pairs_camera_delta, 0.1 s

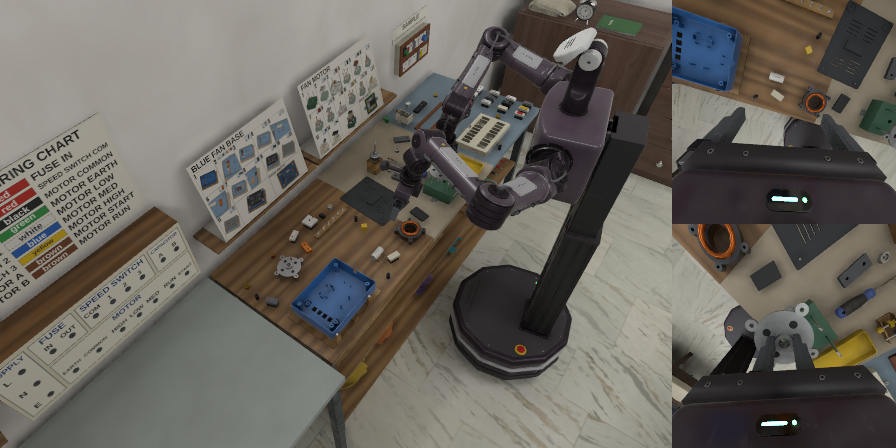R 395 -209 1804, 6 66 75, -29 -71 64, 25. L 209 -64 1569, -12 58 81, 43 -70 57, 110. Base. Camera 1440, -6 -65 -76

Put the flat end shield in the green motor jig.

R: position x=+0 y=+0 z=+0 rotation rx=+0.1 ry=+0.0 rz=+0.0 grip=-25 | L: position x=+0 y=+1 z=+0 rotation rx=+0.1 ry=+0.0 rz=+0.0 | base forward=-4 left=-38 turn_left=+0.7
